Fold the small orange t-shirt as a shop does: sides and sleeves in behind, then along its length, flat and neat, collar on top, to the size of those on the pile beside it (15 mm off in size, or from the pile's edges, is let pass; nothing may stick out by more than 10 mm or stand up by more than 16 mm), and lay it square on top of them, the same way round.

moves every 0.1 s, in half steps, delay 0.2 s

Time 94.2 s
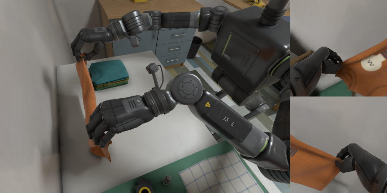C550 R449586361446581478425441470000t516543622i521558625m504556624r487553621l473555609e515587452 L478586291446581478575559530000t518452622i523439627m503446625r488450622l473448609e590586277

R540534516 L540536516e528516486
R540536516 L538536517
R538534517 L538536517
R540540516 L540538516
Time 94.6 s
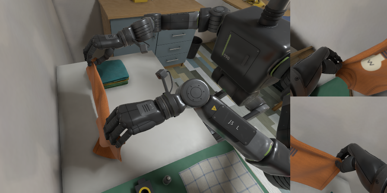C550 R457594364446581478425441470000t516543622i521558625m504556624r487553621l473555609e516592457 L485594294446581478575559530000t518452622i523439627m503446625r488450622l473448609e595591273

R538538517e507516523 L540538516502500498500
R540540514502500498500 L540538516
R538538517 L540540516
R540538516 L538538517
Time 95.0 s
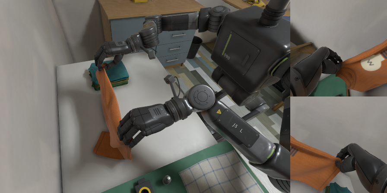C550 R465602367446581478425441469000t516543622i521558625m504556624r487553621l473555609e518596462 L493602298446581478575558531000t518452622i523439627m503446625r488450622l473448609e601595271

R541540518 L540540516e527514492
R540538516 L540538516
R540538516 L540538516
R540538516500500498500 L538538517
